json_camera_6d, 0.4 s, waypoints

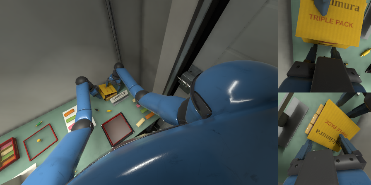R -243 -44 873, -40 66 64, -91 -35 -21, 94. L -355 24 849, 14 43 89, 61 67 -42, 47. Base. Camera 768, 0 -53 -85
{"right": {"position": [-0.243, -0.044, 0.873], "rotation": [-0.084, 0.665, -0.742, -0.912, -0.352, -0.212], "gripper": 0.094}, "left": {"position": [-0.355, 0.024, 0.849], "rotation": [0.784, -0.597, 0.171, 0.605, 0.675, -0.422], "gripper": 0.047}, "base": [0.000, 0.000, 0.000]}

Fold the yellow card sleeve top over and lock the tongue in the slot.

{"right": {"position": [-0.248, -0.041, 0.871], "rotation": [-0.114, 0.712, -0.692, -0.938, -0.307, -0.162], "gripper": 0.094}, "left": {"position": [-0.352, 0.021, 0.849], "rotation": [0.785, -0.597, 0.168, 0.604, 0.676, -0.422], "gripper": 0.047}, "base": [0.000, 0.000, 0.000]}
